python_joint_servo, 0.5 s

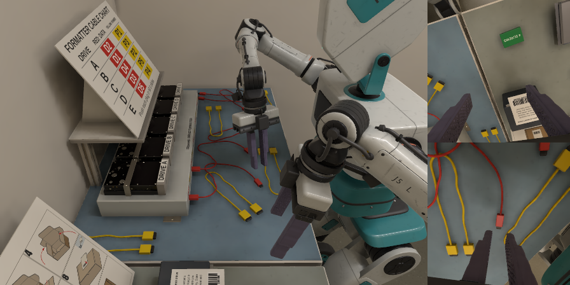R joints 118 31 -99 117 120 -71 -26, 327 -24 83, -8 25 -97, -95 -31 0, 23. L joints 151 70 -113 115 115 -100 30, 376 321 208, 25 -7 -97, 26 97 0, 90. Torso joints 245. Base. Camera 540 712 722, -8 -80 -60, -99 11 -1
right.servo_j([2.053, 0.535, -1.727, 2.049, 2.097, -1.236, -0.455])
right.gripper.move(0.023)
left.servo_j([2.638, 1.230, -1.980, 2.011, 2.010, -1.745, 0.527])
left.gripper.move(0.090)
torso.move(0.245)
base.move(0.000, 0.000, 0.000)

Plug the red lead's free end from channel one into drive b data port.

right.servo_j([1.981, 0.523, -1.820, 2.090, 1.982, -1.132, -0.448])
left.servo_j([2.640, 1.226, -1.978, 2.006, 2.013, -1.748, 0.526])
torso.move(0.243)
